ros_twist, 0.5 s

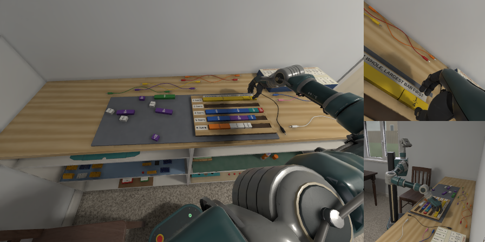R 389 -672 55, 5 -2 -100, 87 -49 6, 31, tips 15 24 124, 24 70 125, 7 70 125, -10 41 61, -22 40 55. Base. Head -32 52. Camera 114 -46 543, 52 -32 -79, -53 -85 0

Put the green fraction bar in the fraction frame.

twist: {linear: {x: 0.125, y: 0.184, z: 0.020}, angular: {x: 0.00, y: 0.00, z: 0.00}}
gripper: {position: 0.032}
thumb: {thumb_x: 0.000, thumb_y: 0.000, thumb_z: 0.000}
index: {index_x: 0.000, index_y: 0.000, index_z: 0.000}
middle: {middle_x: 0.000, middle_y: 0.000, middle_z: 0.000}
ring: {ring_x: 0.000, ring_y: -0.002, ring_z: 0.003}
little: {little_x: 0.002, little_y: -0.003, little_z: 0.004}
cmd_vel: {linear: {x: 0.000, y: 0.000}, angular: {z: 0.000}}
head: {pan: 0.00, tilt: 0.00}
